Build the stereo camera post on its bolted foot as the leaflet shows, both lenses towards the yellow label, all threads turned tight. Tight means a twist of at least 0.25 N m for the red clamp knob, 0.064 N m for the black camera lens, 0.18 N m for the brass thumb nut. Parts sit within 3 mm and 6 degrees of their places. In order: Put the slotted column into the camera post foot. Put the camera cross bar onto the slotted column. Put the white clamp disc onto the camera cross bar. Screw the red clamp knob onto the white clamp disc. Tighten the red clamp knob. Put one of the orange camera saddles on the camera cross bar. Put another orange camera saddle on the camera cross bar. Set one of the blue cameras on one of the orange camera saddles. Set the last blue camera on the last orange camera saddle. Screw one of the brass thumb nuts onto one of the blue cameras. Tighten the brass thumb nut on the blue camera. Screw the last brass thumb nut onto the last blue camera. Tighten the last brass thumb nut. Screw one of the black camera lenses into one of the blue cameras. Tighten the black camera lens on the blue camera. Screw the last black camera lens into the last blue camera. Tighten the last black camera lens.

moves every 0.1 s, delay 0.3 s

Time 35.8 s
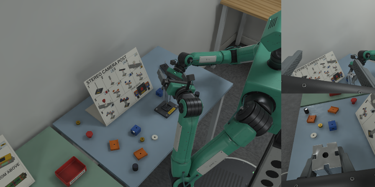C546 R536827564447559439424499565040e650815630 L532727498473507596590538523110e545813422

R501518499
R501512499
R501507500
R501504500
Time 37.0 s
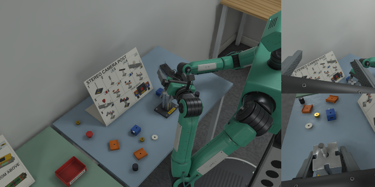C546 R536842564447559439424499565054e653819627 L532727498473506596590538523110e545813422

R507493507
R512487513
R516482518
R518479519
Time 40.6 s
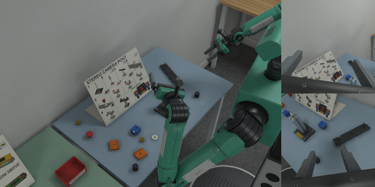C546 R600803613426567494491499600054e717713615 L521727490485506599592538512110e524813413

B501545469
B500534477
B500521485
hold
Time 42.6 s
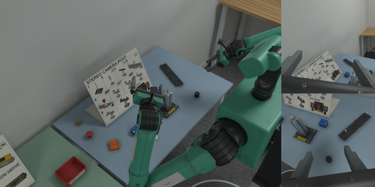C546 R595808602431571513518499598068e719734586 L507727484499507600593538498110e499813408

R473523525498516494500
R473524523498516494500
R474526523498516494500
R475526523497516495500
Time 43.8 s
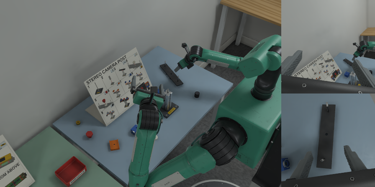C546 R562842635472588539580499560068e667805590 L507727485499507600593538499110e499813408

R491513508498507499500
R496506503
R500501500
R501499500500500500500
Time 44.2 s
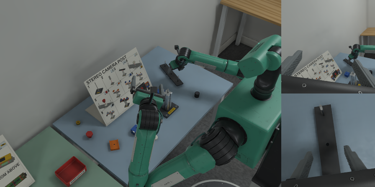C546 R555851642481590538589499546068e653807588 L507727485499507600593538499110e499813408

hold
hold
R500503501
R499508503
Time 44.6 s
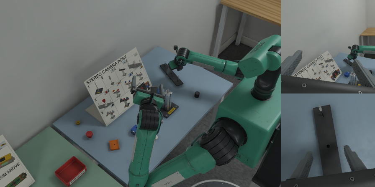C546 R555852642482591538589499545068e652807588 L507727484499507600593538499110e499813408

R497515506
R496519507
R496518506
R498515504
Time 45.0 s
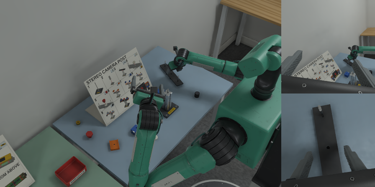C546 R554856644482591538589499545068e650808588 L507727484499507600593538499110e499813408

R500510502
R501505501
hold
hold
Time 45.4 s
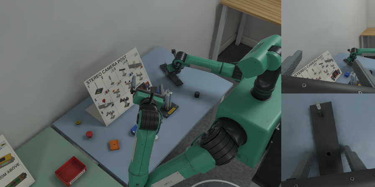C546 R553863646482591538589499545068e648809586 L507727485499507600593538499110e499813408

R500499499500500500460
R501499499500500500460
R501499499500500500460
R501499500500500500490
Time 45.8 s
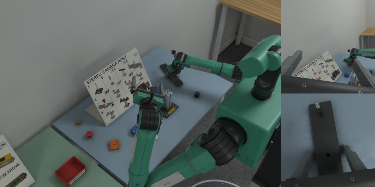C546 R552864646482591538589499546058e647809586 L507727484499507600593538499110e499813408

R501499500500500500490
R501499500500500500490
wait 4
R501495499
R501490499500499500500
R500480497500496500500
R499471493500491500500
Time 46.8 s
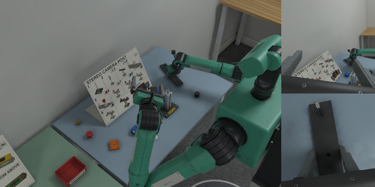C546 R553864646482591538589499546050e648809586 L507727484499507600593538499110e499813408

R499462486500484501500
R499457479500478500500
R499458473500474500500
R499459467500472500500
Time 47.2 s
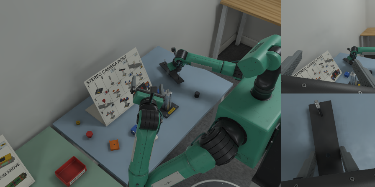C546 R552855644478591536584499554050e652806589 L507727485499507600593538498110e499813408

R499463463500472500500
R499465459499472500500
R500470456499473500500
R501473454500473501500
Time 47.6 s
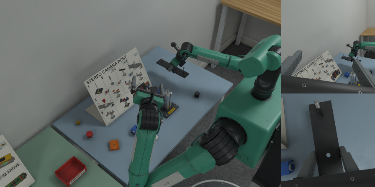C546 R551837631466591525556498583050e660800594 L507727485499507600593538498110e499813408

R501476452500473501500
R501478450499472500500
R501481449499472500500
R501484448500472500500
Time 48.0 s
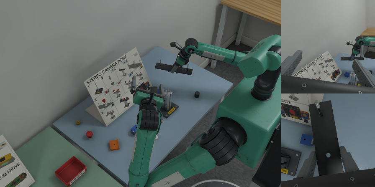C546 R551825613459591509519499598050e664796596 L507727485499507600593538498110e499813408

R502488449500473500500
R502491449499474500500
R502494450499475500500
R502497452499475500500
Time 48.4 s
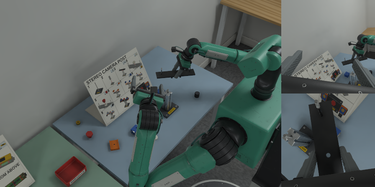C546 R551818591460591491477499597050e663794597 L507727485499507600593538499110e499813408

R503500453499475500500e484509495
R503502456500477500500
R503503466500483500500
R502501478500489500500
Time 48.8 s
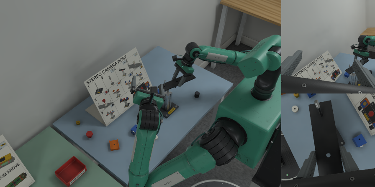C546 R552816570466591476442500581050e657796596 L507727485499507600593538499110e499813408

R502500489499494500500
hold
R501499500
hold
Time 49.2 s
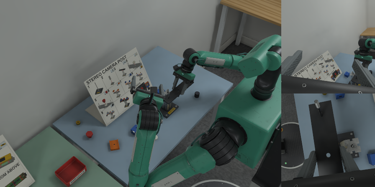C546 R553818557473591469424500566050e653798595 L507727484499506600593538499110e499813408

hold
R498499502
R494499506
R488499511
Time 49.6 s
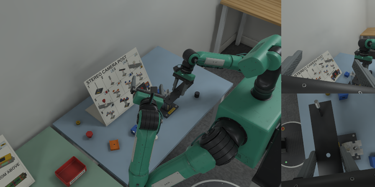C546 R553818557473591468424501565050e653798595 L507727484499507600593538499110e500813408

R483499514501500501500
R481499516
R482500516
R485501513
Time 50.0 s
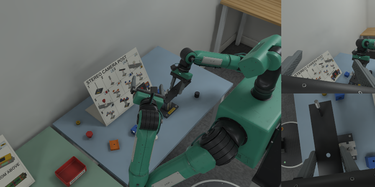C546 R547819561473591468424500565050e649798595 L507727485499507600593538499110e500813408

R489502509
R494503505
R498504502
R500506501
